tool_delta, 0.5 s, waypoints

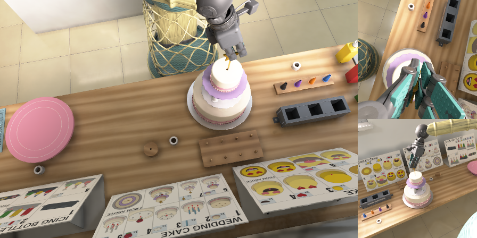R 133 577 406, 37 93 5, 16 -1 -99, 5. Base. Camera 915, -5 94 33, 100 6 0

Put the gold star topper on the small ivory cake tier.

R498501501500500500495 B500500500
